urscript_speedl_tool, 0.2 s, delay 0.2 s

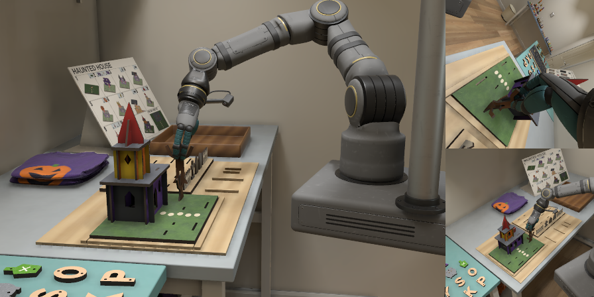R -92 295 1171, -22 97 2, -16 -2 -99, 0, tips 13 33 105, 18 46 105, 4 46 105. Base. Camera 415, 0 23 97, 100 1 0

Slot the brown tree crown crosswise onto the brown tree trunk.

speedl(in_tool([0.003, -0.001, 0.017, 0.00, 0.00, 0.00]), a=5)
rq_move(255)
set_thumb([0.000, 0.000, 0.000])
set_index([0.000, 0.000, 0.000])
set_middle([0.000, 0.000, 0.000])
set_base([0.000, 0.000, 0.00])
